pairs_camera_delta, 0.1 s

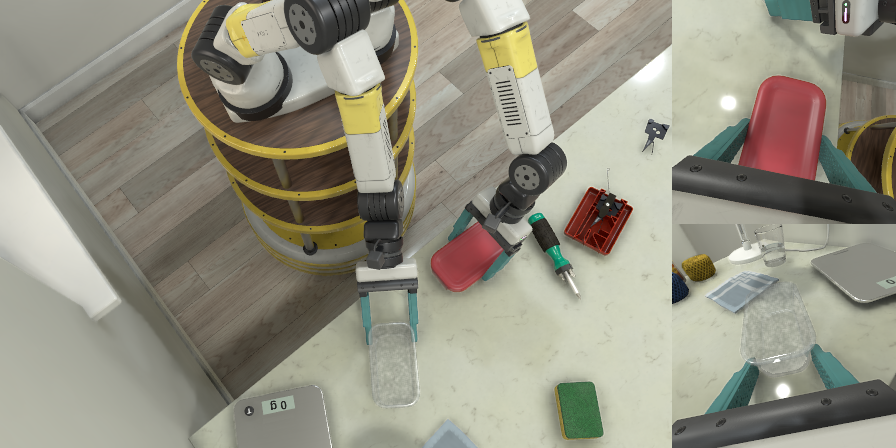R 105 211 1247, 9 97 21, -99 8 7, 72. L 268 60 1296, -26 59 77, -58 -73 36, 91. Camera 1257, -9 -38 -92

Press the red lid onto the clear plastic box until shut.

R: position x=+0 y=+0 z=+0 rotation rx=+0.0 ry=+0.0 rz=-0.1 grip=-4 | L: position x=+0 y=+0 z=+0 rotation rx=+0.0 ry=+0.0 rz=+0.0 grip=-10
